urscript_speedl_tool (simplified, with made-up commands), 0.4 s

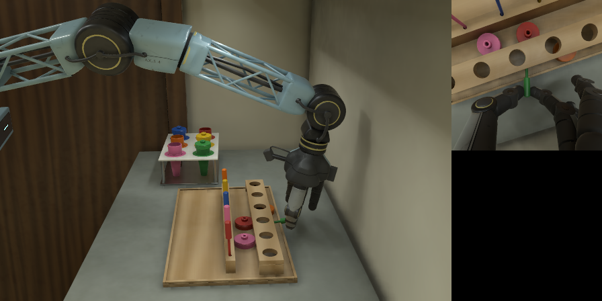R 149 519 997, -19 98 9, 35 -2 94, 7, tips 0 -16 175, 30 95 176, 0 14 178, -30 95 176. Camera 570, -1 33 94, 100 2 0

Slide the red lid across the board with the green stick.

speedl(in_tool([0.011, 0.001, 0.010, 0.00, 0.06, 0.03]), a=5)
rq_move(255)
set_thumb([0.000, 0.000, 0.000])
set_index([0.000, 0.000, 0.000])
set_middle([0.000, 0.000, 0.000])
set_ring([0.000, 0.000, 0.000])
